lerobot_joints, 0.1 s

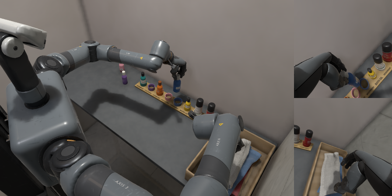R joints 91 88 -95 109 -108 52 -124, 568 -260 206, -1 -2 -100, 99 -11 -1, 58, tips 17 9 124, 27 84 125, 6 84 125, -16 84 121. L joints 53 52 -51 106 39 -84 70, 646 162 203, -1 0 -100, -98 -20 0, 14, tips 17 -32 123, 25 -64 124, 6 -62 125, -14 -58 120. Torso joints 668. Base. Camera 150 -534 933, 29 63 -72, 89 -46 -4
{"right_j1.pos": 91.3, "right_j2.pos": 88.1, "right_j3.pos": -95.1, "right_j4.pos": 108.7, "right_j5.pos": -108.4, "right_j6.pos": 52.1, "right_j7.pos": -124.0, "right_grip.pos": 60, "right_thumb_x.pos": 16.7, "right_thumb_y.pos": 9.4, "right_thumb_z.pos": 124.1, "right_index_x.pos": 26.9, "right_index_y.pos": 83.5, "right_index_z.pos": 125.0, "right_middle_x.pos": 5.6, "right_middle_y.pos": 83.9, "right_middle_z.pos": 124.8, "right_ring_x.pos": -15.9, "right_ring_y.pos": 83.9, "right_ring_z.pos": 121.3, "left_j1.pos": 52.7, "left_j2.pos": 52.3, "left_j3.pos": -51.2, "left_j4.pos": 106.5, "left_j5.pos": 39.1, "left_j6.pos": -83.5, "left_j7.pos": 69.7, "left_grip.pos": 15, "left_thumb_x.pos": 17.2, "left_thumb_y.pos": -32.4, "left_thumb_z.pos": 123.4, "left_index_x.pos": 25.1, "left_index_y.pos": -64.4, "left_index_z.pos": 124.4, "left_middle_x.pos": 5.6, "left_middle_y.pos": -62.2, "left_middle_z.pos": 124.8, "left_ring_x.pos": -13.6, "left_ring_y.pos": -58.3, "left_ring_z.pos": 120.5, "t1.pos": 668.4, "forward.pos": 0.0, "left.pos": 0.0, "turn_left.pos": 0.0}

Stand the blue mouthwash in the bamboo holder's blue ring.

{"right_j1.pos": 91.3, "right_j2.pos": 88.1, "right_j3.pos": -95.1, "right_j4.pos": 108.7, "right_j5.pos": -108.4, "right_j6.pos": 52.1, "right_j7.pos": -124.0, "right_grip.pos": 60, "right_thumb_x.pos": 16.8, "right_thumb_y.pos": 9.9, "right_thumb_z.pos": 124.1, "right_index_x.pos": 26.9, "right_index_y.pos": 83.4, "right_index_z.pos": 125.0, "right_middle_x.pos": 5.6, "right_middle_y.pos": 83.7, "right_middle_z.pos": 124.8, "right_ring_x.pos": -15.9, "right_ring_y.pos": 83.8, "right_ring_z.pos": 121.3, "left_j1.pos": 52.5, "left_j2.pos": 50.1, "left_j3.pos": -52.8, "left_j4.pos": 104.5, "left_j5.pos": 37.1, "left_j6.pos": -82.3, "left_j7.pos": 70.4, "left_grip.pos": 0, "left_thumb_x.pos": 18.8, "left_thumb_y.pos": -44.0, "left_thumb_z.pos": 120.2, "left_index_x.pos": 24.6, "left_index_y.pos": -58.0, "left_index_z.pos": 122.7, "left_middle_x.pos": 5.6, "left_middle_y.pos": -56.6, "left_middle_z.pos": 122.7, "left_ring_x.pos": -13.3, "left_ring_y.pos": -58.4, "left_ring_z.pos": 120.5, "t1.pos": 668.4, "forward.pos": 0.0, "left.pos": 0.0, "turn_left.pos": 0.0}
